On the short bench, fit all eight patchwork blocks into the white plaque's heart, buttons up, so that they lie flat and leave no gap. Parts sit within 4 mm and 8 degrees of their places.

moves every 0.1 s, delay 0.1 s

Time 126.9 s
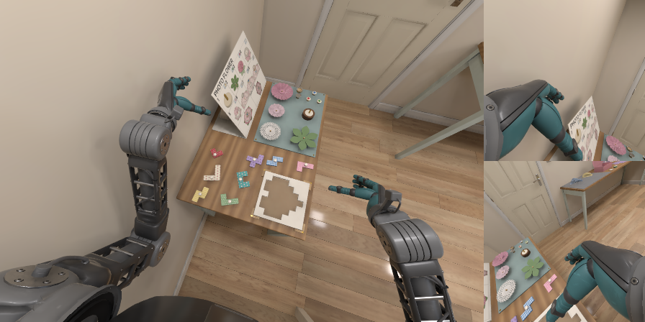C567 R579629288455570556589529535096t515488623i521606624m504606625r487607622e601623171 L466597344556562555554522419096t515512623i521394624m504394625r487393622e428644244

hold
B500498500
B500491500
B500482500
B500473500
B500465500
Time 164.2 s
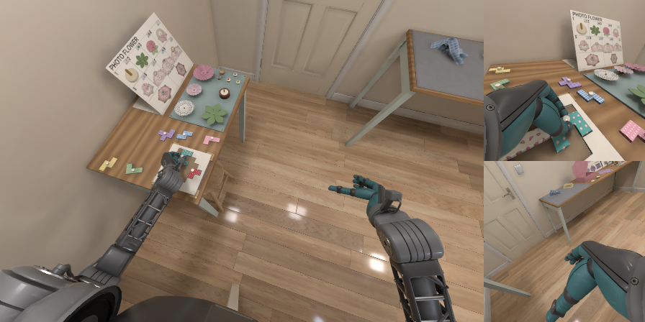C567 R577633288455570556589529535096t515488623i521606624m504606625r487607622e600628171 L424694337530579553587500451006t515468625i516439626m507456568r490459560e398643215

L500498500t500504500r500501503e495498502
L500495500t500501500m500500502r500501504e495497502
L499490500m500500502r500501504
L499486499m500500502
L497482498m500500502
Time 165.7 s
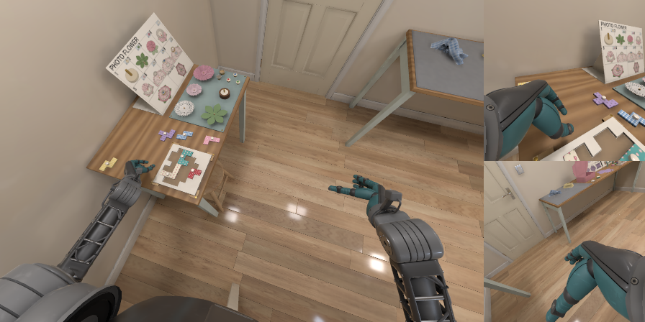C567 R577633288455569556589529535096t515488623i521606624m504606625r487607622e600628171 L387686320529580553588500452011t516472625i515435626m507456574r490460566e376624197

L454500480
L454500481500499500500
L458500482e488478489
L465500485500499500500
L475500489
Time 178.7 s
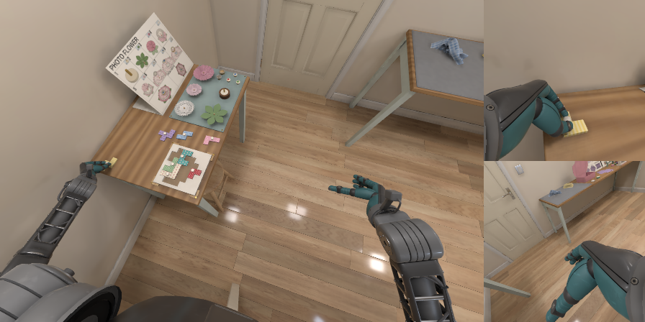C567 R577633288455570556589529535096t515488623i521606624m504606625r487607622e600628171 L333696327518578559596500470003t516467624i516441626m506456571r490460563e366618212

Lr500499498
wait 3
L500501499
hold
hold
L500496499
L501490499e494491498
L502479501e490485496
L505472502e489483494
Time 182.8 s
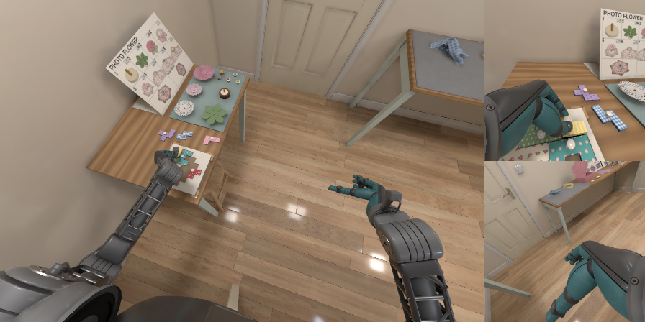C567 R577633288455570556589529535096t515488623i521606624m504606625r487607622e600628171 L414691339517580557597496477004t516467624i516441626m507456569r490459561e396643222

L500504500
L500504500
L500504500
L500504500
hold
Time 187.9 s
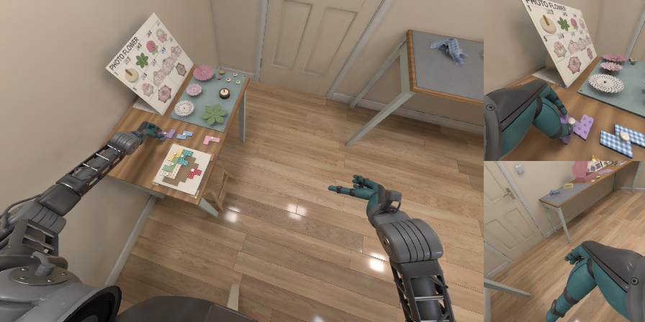C567 R577633288455570556589529535096t515488623i521606624m504606625r487607622e600628171 L393694369544586526551500414011t515471624i515434626m507456574r490460566e368615254

hold
L501502501
hold
Lt500495500i500504500
hold
L501502499t500494500i500505500
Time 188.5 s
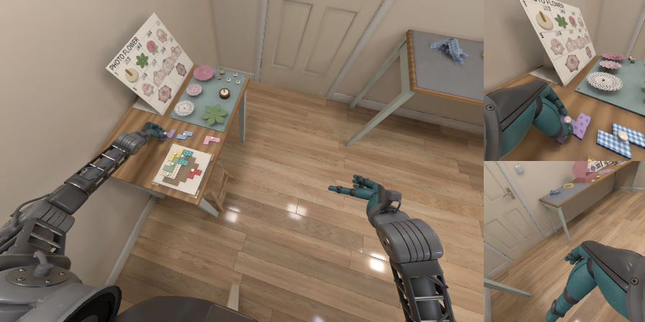C567 R577633288455570556589529535096t515488623i521606624m504606625r487607622e600628171 L395696370544586526551500414010t515471625i515437626m507456575r490460566e370618255

Lt500493499i500506500
Lt500493499i501506500
Lt500496499i500503499
Lt500491498i501506498m500500498r500500499
Lt500489497i501508497m500500497r500500497
Lm500500497
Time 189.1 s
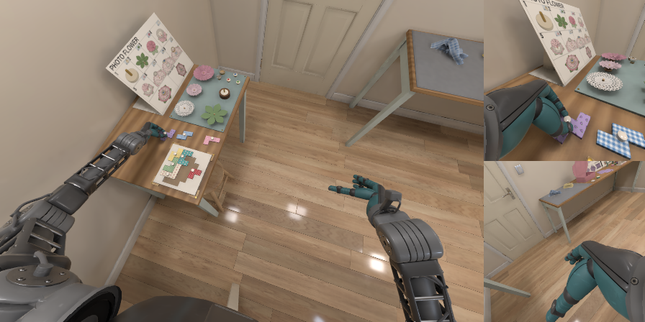C567 R577633288455570556589529535096t515488623i521606624m504606625r487607622e600628171 L395696370544586526551500414006t515470625i516441626m507456573r490460565e370618255

Lm500500497r500500497
Lm500500497r500500497
hold
Lm500500497r500499498
L500501499
L501497499m500500497r500499498
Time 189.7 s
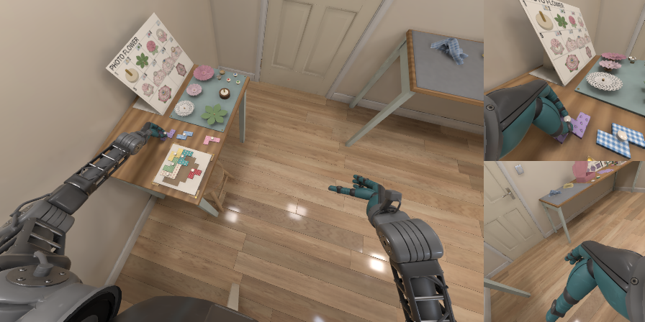C567 R577633288455570556589529535096t515488623i521606624m504606625r487607622e600628171 L395696370544586526551500414006t515469625i516441626m507456568r490459560e370617255

L501491499
L500481500t500492498i501506498
L501474499500498500500t501495499m500500501r500500501
L504475496500495500500i501505499
L508484491500492500500e497503488
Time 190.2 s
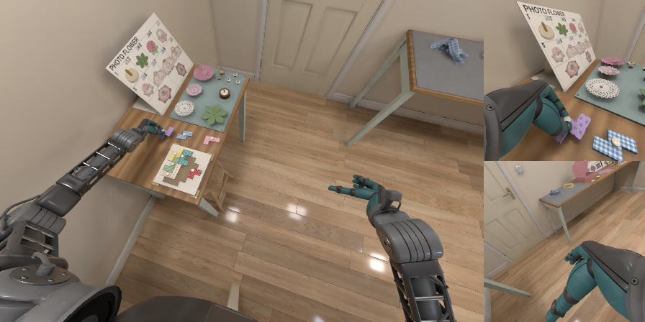C567 R577633288455569556589529535096t515488623i521606624m504606625r487607622e600628171 L395688370544586527553500415004t515467625i516442625m507456567r490459559e367615253

L512493487500488500500
L514497485500485500500
L516500482500483500500
L516501482500482500500
L516501482500481500500
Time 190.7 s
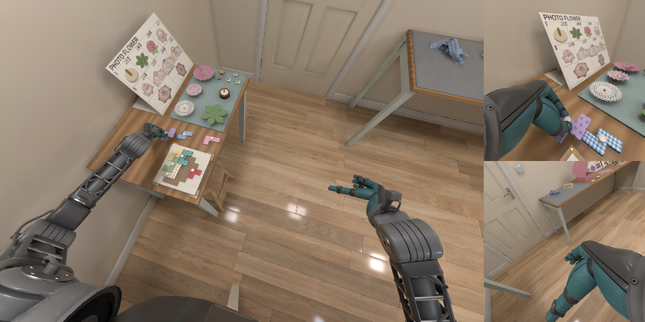C567 R577633288455570556589529535096t515488623i521606624m504606625r487607622e600628171 L402685362535586537572500431004t515467625i516441626m507456567r490459559e371623244

L516501482500481500500t501493498i501506498e523523488
L516501481500481500500i501507498e523520491
L517501482500482500500t502492498m500500499
L518500482500482500500r500500499
L517501482499481500500
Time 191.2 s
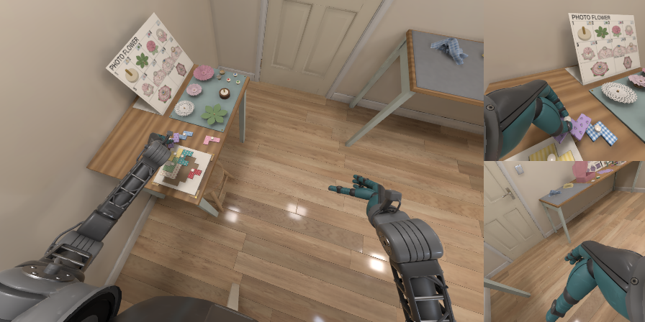C567 R577633288455570556589529535096t515488623i521606624m504606625r487607622e600628171 L411685352519586548593500462003t516467625i516442626m507456566r490459559e386637237

L517501482499481500500t501493498r500499499
L517501483500482500500
L517501483500482500500e528512501
L517501483500481500500e528511503
L517500483499481500500
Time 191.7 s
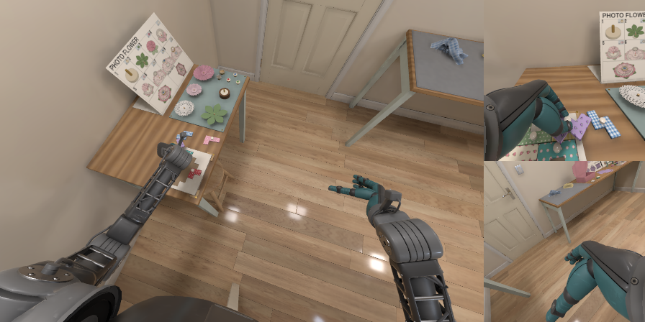C567 R577633288455570556589529535096t515488623i521606624m504606625r487607622e599628171 L418685344504586551600500492003t516467625i516442626m507456566r490458558e398643236

L518501483499482500500
L517501483500482501500
L517501483500481501500
L517501483499481500500t500495499i500505498
L517501483499482500500m500500501r500501501
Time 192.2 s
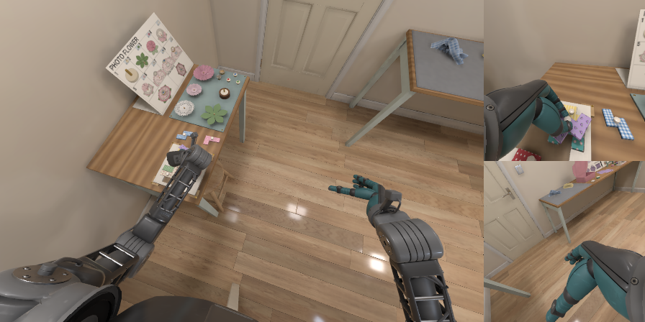C567 R577633288455570556589529535096t515488623i521606624m504606625r487607622e600628171 L427684335486586549597500526003t516467625i516442626m507456566r490458558e414648237

L516501484500482500500
L515501485500483500500r500501502e524500505
L512505488500486500500e518500505
L508508492500491500500
L504509495499495500500
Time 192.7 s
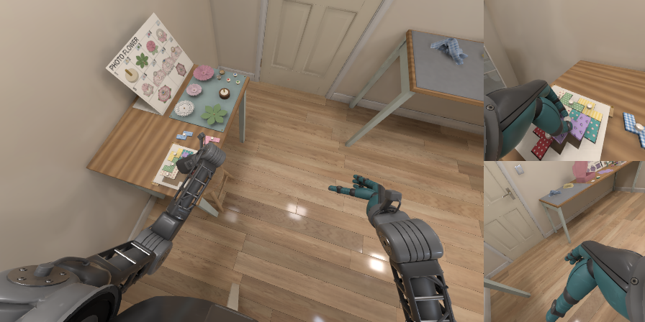C567 R577633288455570556589529535096t515488623i521606624m504606625r487607622e599628171 L434686327473586544585500552004t515467625i516442625m507455567r490459560e428649239

L502508498
L501505500500499500500
hold
L500500500
hold
L500500500500500499500
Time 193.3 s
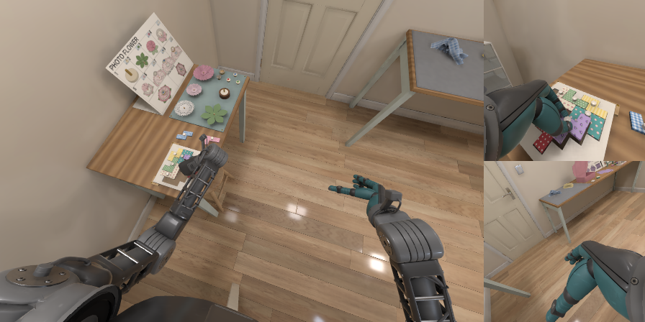C567 R577633288455570556589529535096t515488623i521606624m504606625r487607622e600628171 L435688326471586542583501555004t515467625i516442625m507455567r490459560e430648240

L500501500500498495500
L500502500500496491500
L500503500500497492500
L500504500499499496500
L499504500499500498500
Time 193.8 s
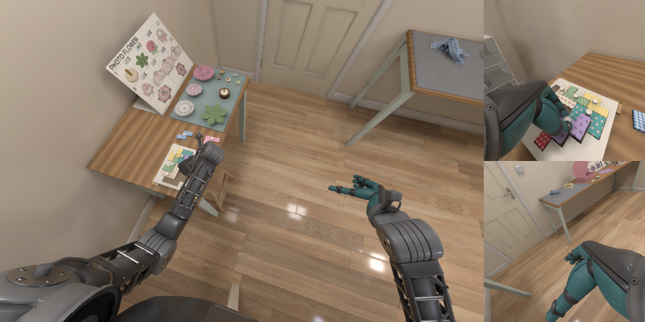C567 R577633288455570556589529535096t515488623i521606624m504606625r487607622e600628171 L435689326478588542581493558004t515467625i516442625m507455567r490459560e431649239

L500503501
L498502501
L497501501
hold
hold
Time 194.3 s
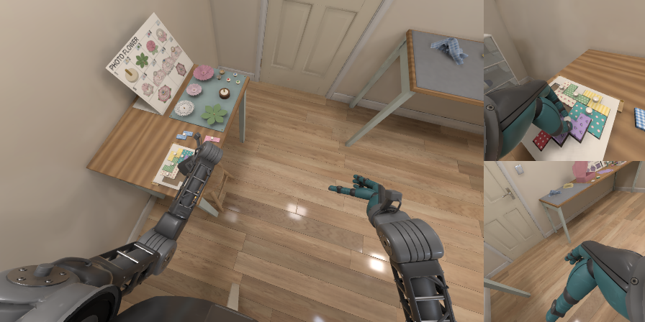C567 R577633288455570556589529535096t515488623i521606624m504606625r487607622e600628171 L435691327480589541581492558004t515467625i516442625m507455567r490459560e431649239

L501500500501500502500
L501501500501500503500
L502502499501500504500
L502502499502500505500
L502503499502500505500
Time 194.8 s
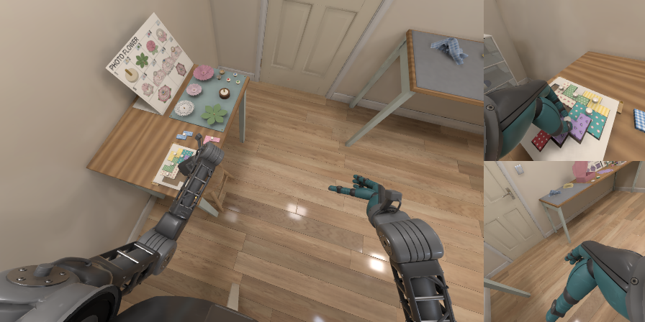C567 R577633288455570556589529535096t515488623i521606624m504606625r487607622e600628171 L435691327476588542581494558004t515467625i516442625m507455567r490459560e431649239

L501503500501500504500
L501502500
L501502500
L501502499
L500503500
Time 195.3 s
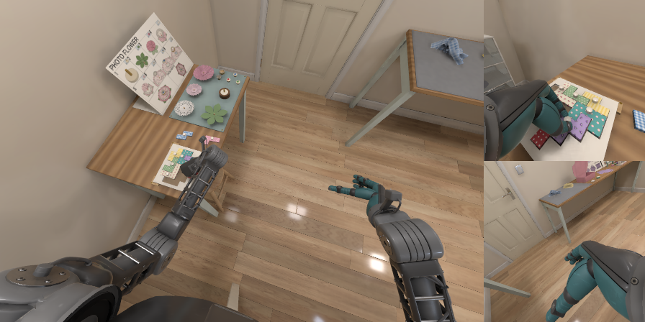C567 R577633288455570556589529535096t515488623i521606624m504606625r487607622e600628171 L435692326472585543582498558004t515467625i516442625m507455567r490459560e432649239

L500502500
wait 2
L500500500t501497499i501503499
L500499500t499500500i500500501
L500498500t500502500i500498500
Lt500504500i499496500
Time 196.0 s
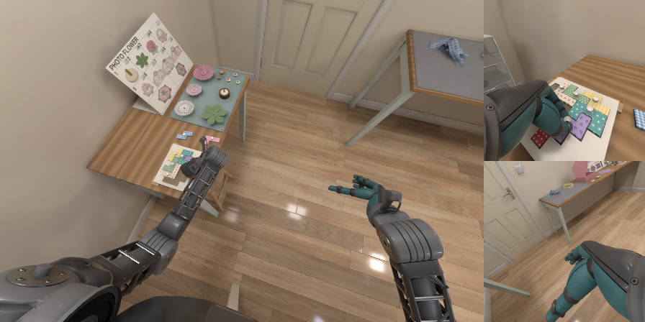C567 R577633288455570556589529535096t515488623i521606624m504606625r487607622e600628171 L435693326472586543582498558005t515468625i516440626m507455567r490459560e432649239

L500499500t500505500i499494499m500500502r500500501
L500498500r500501503
L500495500t500501500i500498500m499500502r500501504
L500492500m499500502r500501504
L499487501
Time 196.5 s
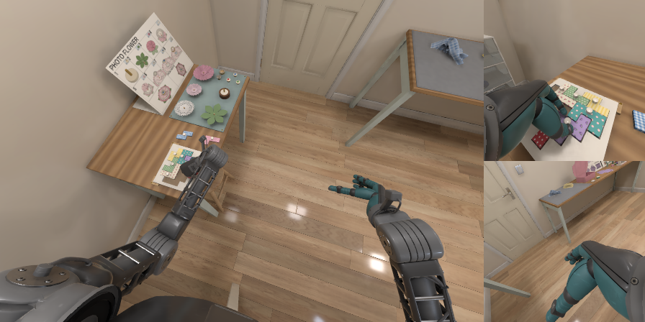C567 R577633288455570556589529535096t515488623i521606624m504606625r487607622e600628171 L435691326472586543582498558012t515472625i515435626m506456569r490460564e432649239

L499484504m500500502
L497487511500501501500m500500502
L495493519500503501500m500500502e495497516
L492498529500504500500m500500502
L489500537499505500500
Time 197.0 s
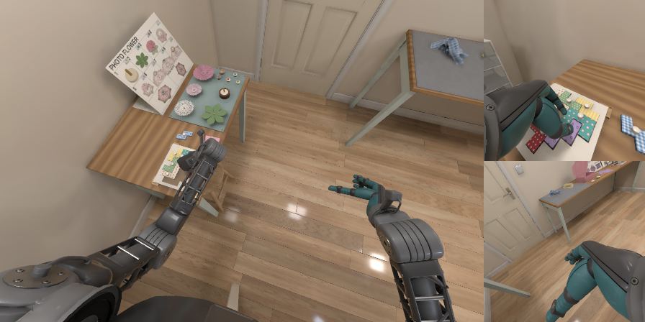C567 R577633288455570556589529535096t515488623i521606624m504606625r487607622e600628171 L434685332472585544583499556012t515472625i515435626m506456572r490460566e431648243

L488500541499506500500
L489499542499506500500m500501501
L489500538500505501500
L491500532500505501500
L494500522500504500500
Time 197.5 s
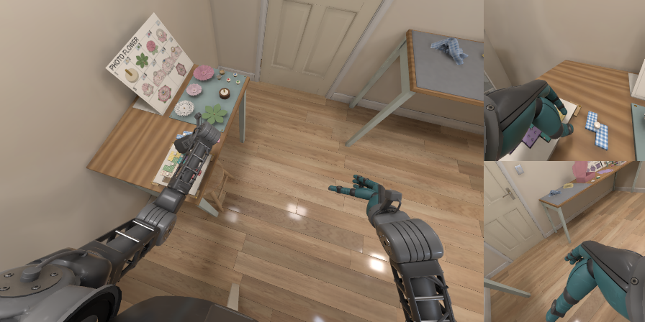C567 R577633288455569556589529535096t515488623i521606624m504606625r487607622e600628171 L428686353475586545588500548011t515472625i515435626m506457574r490460566e430643258

L496500513
L498500506
hold
hold
L500502502
L499505506
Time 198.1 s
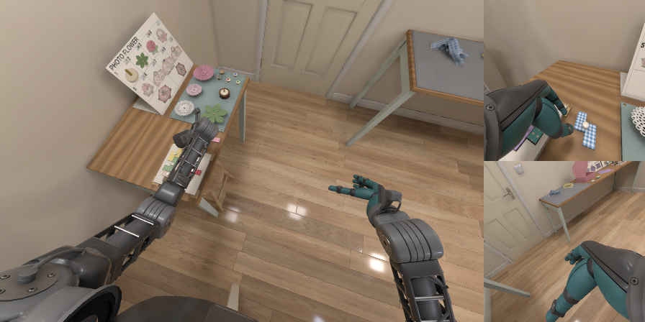C567 R577633288455570556589529535096t515488623i521606624m504606625r487607622e600628171 L426686358477586546589500545011t515472625i515435626m506457574r490460566e430641262

L497509512
L494513517
L493515519
L493516518
L495513514
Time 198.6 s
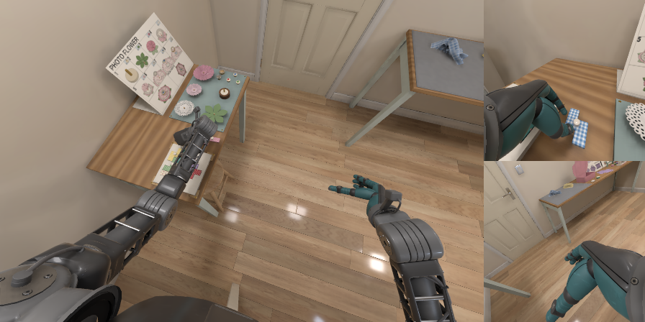C567 R577633288455570556589529535096t515488623i521606624m504606625r487607622e600628171 L424691365476586546589500545011t515472625i515435626m506457574r490460566e432637269

L497510508
L498505504
hold
hold
L500502499t499494500i500506500
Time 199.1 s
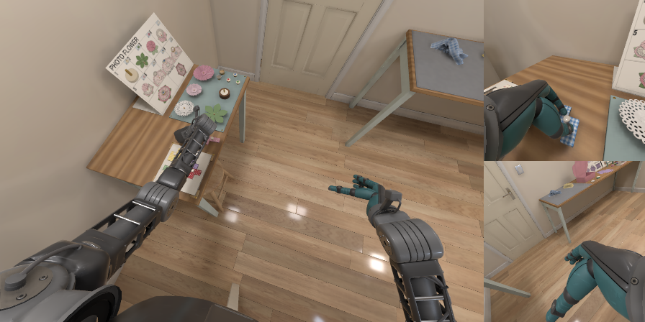C567 R577633288455570556589529535096t515488623i521606624m504606625r487607622e600628171 L422695369477586546589500545010t515471625i515435626m506457574r490460566e433634273

hold
Lt499493500i500507500
Lt499493499i500502499
Lt499495499
Lt499494498i501508498
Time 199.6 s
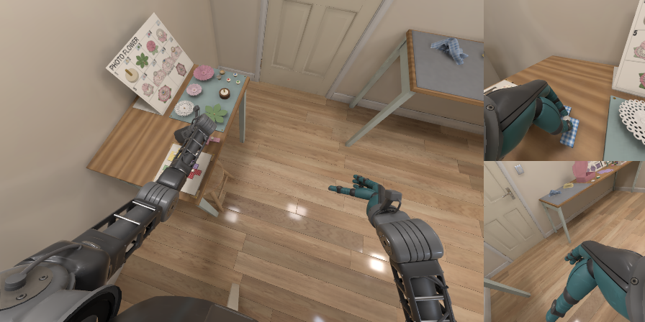C567 R577633288455570556589529535096t515488623i521606624m504606625r487607622e600628171 L422695369477586546589500545003t516466625i515439626m506457574r490460566e433634273

Lt500493497i502511497m500500497r500500497
hold
Lm500500497r500500497
Lm500500497r500500497
hold
L501501499i501508498m500500497r500499498
L501497499
L501491499m500500497r500499498
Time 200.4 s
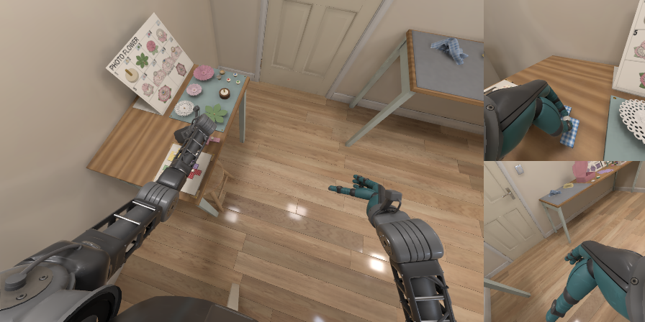C567 R577633288455570556589529535096t515488623i521606624m504606625r487607622e600628171 L422695369477586546589500545002t516466624i516441626m506456568r490460560e433634273

L500481499500501500500t500494499i501506499m500499498r500499499
L499474499500502500500m500499500e490505494
L499478495500505500500m500500501r500500501e486508489
L499485491500508500500i500506498
L500493485500513500500
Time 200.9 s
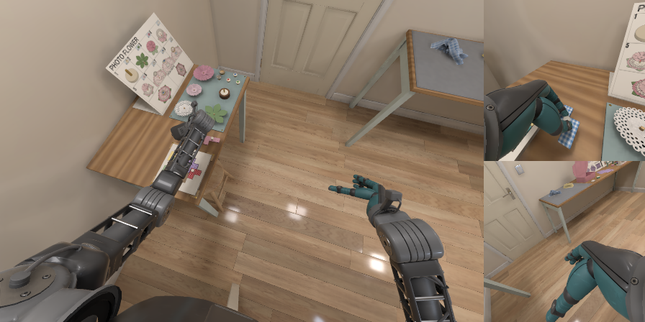C567 R577633288455569556589529535096t515488623i521606624m504606625r487607622e600628171 L422685368479586547591500541003t515466625i516440626m506456567r490459559e429637270

L500497482500517500500
L500500480500519501500
L500500479500519501500
L501500479500519500500
L500499479501520500500
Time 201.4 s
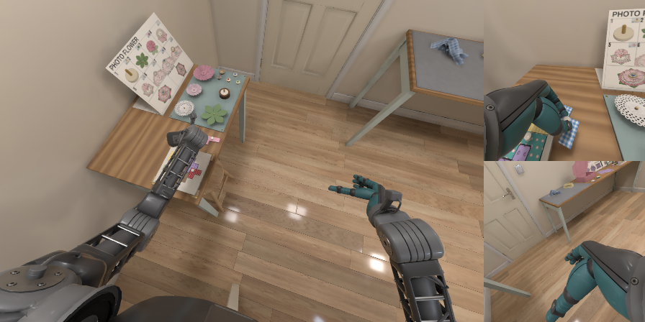C567 R577633288455570556589529535096t515488623i521606624m504606625r487607622e600628171 L423684358494586551599500511003t515466625i516441626m507456567r490459560e417644254

L500499479500520500500e465500469
L501499479500520500500e465496472
L501499481500519499500e466493473
L501500480500519499500
L500500480500520500500
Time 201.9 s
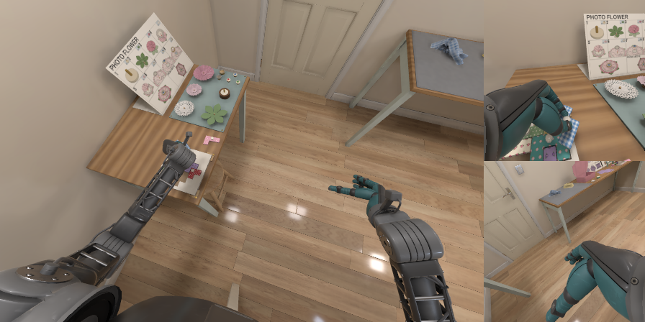C567 R577633288455570556589529535096t515488623i521606624m504606625r487607622e600628171 L424684347513586550597499475003t515466625i516441626m507456567r490459560e400644237

L500500480500520500500
L501500480500520500500t502494498m500500501r500500501
L501499480500519500500e465479483
L501499481500519499500e465476486
L501500481500520499500e466474488
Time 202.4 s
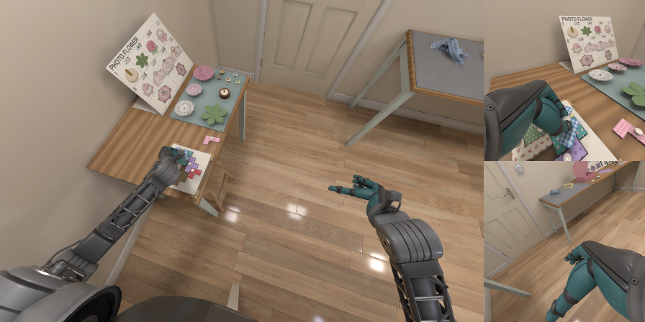C567 R577633288455570556589530535096t515488623i521606624m504606625r487607622e599628171 L425684334531586541580499440003t516466625i516441626m507456568r490459561e379633224

L501500480500520500500e468472490
L501500480500520500500e469470493
L502500481500520499500e471468497
L502500481500519500500e473467500
L501500481500518500500e476467502
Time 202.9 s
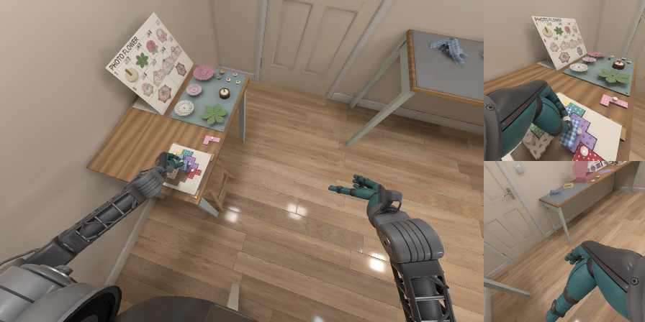C567 R580631286455570556589530534096t515488623i521606624m504606625r487607622e602626169 L431682325544586528555499417003t516466624i516441626m507456568r490459561e369619222

L501501483500518500500e480470504
L501504487499515499500
L501508490499510500500
L500509494500505500500
L500508497500502500500
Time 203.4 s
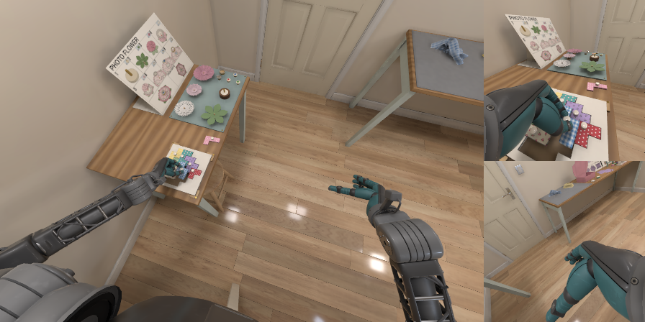C567 R577633288455570556589529535096t515488623i521606624m504606625r487607622e600628171 L427686317549586516534499406003t516466624i516441626m507456568r490459561e357608223

L500505499
hold
hold
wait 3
L500499501
hold
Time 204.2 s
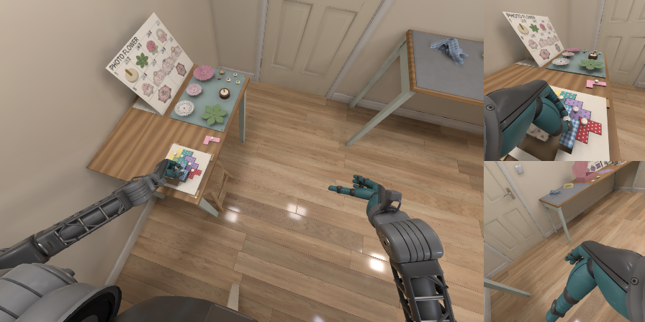C567 R577633288455570556589529535096t515488623i521606624m504606625r487607622e600628171 L427688316549586516533499406003t516466624i516441626m507456568r490459561e358608222

hold
hold
L498504498497497502500
L496508497494494504500
L498508498494495503500
L500506500496498502500
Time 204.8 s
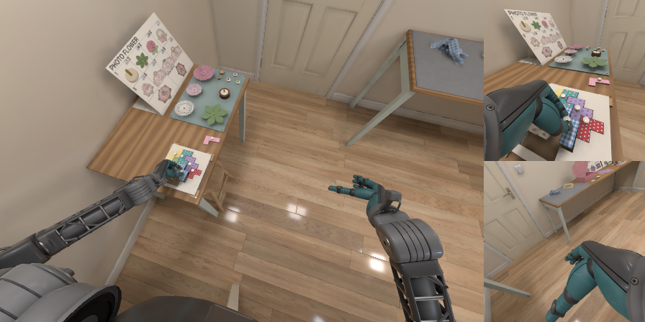C567 R577633288455570556589529535096t515488623i521606624m504606625r487607622e600628171 L426689316546588514537496407003t516466624i516441626m507456568r490459561e358609223

L500504501
L500503501
L500502501
L501501503
hold
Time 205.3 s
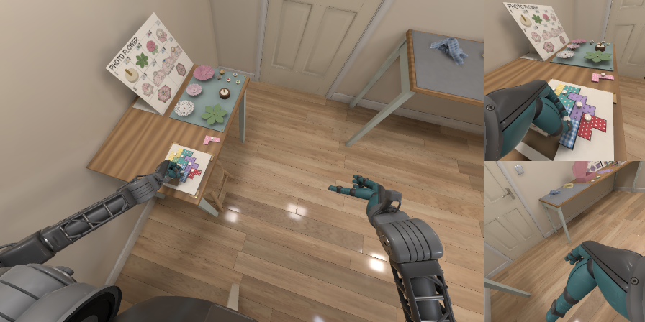C567 R577633288455570556589529535096t515488623i521606624m504606625r487607622e600628171 L426692316544589512539493408003t516466624i516441626m507456568r490459561e358610225

hold
L499500499501500500500
L499501498503500499500
L499502497504500499500
L499502497505500498500
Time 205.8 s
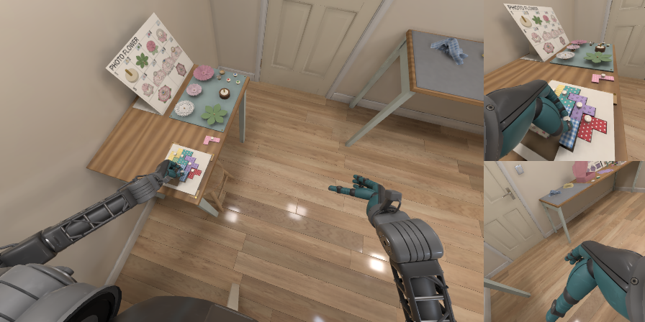C567 R577633288455570556589529535096t515488623i521606624m504606625r487607622e600628171 L426692316545588514539495408003t516466624i516441626m507456568r490459561e359611224

L500502499505500498500
L499503499504500499500
L500503499503500499500
hold
L500503500t500494499
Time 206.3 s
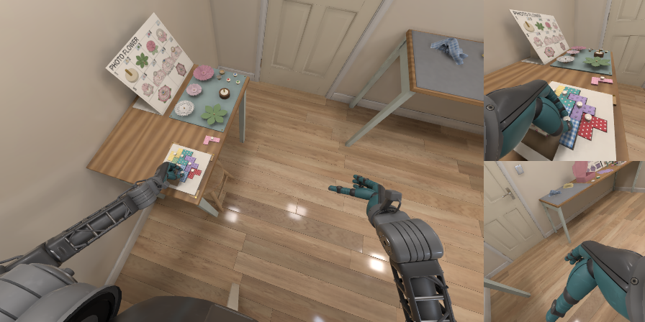C567 R577633288455570556589529535096t515488623i521606624m504606625r487607622e599628171 L426693316547586520538501408003t516466624i516441626m507456568r490459561e362614218

L500503501
Le499499503
hold
hold
L501501499500499500500i501507498
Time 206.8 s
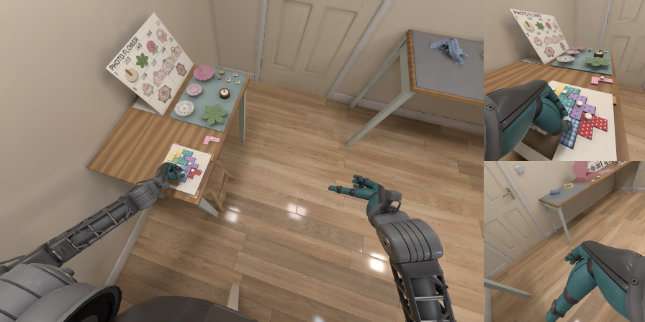C567 R577633288455570556589529535096t515488623i521606624m504606625r487607622e600628171 L426694316547586520538501408003t516466625i515440626m507456568r490459561e362615218

L501500499t500496499i501506498
L501500499500499500500t500499500i500502500
L501499499t500501500i500499500
Lt500503500i500497500
L500499500t500505500i499495500
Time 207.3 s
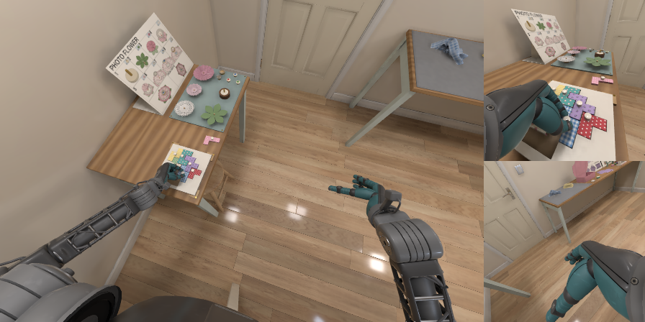C567 R577633288455570556589529535096t515488623i521606624m504606625r487607622e600628171 L426694315547586521540501408004t516467625i515439627m507456568r490459561e362615217

L500499501t500506499i499494499m500500502r500501502
L500498500t500503499i500497499m500501504r500501504
L500495500r500501504
L500491500t499500500m500500503r500500503
L501486501m500500502
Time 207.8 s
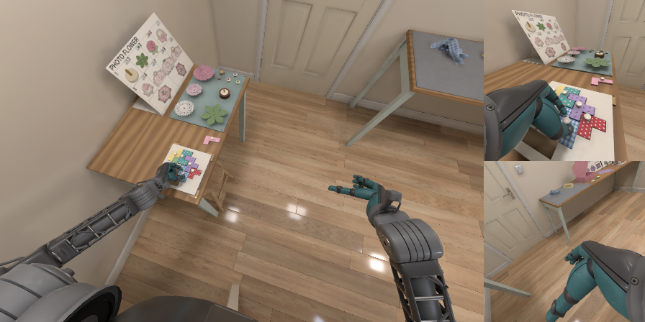C567 R577633288455570556589529535096t515488623i521606624m504606625r487607622e599628171 L426692315547586521540501408011t516472624i515434625m507457572r490460564e362615217

L502483504500501500500
L505486514500504500500t500499500
L508492525499507500500
L512497538500510500500
L515499547500513500500
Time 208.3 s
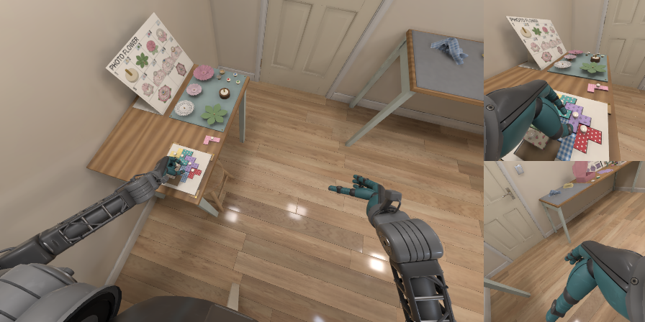C567 R582632286456570557589529534096t515488623i521606624m504606625r487607622e603627169 L434685322548586517533500406011t515472624i515434625m507457573r490460566e363609227

L516500553500514500500e509499556
L515499556500515500500i500501500e515503551
L517499555499515500500e522508547
L517499554500515500500e526509545
L517499550500513499500e527506543
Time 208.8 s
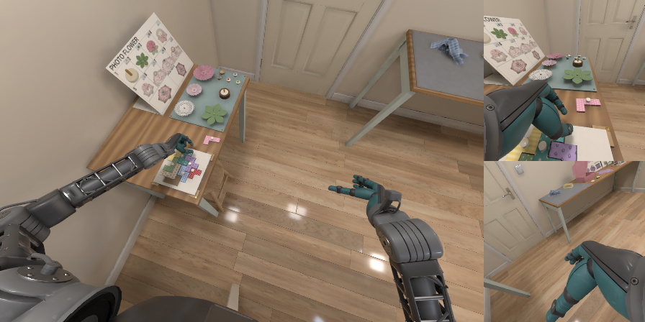C567 R577633288455570556589529535096t515488623i521606624m504606625r487607622e600628171 L436686347551586505510500400011t515471624i515435625m507457573r490460566e364611252

L514499543500511500500e527504538
L510498531501508500500
L507499519501506500500
L503501508
L501500503
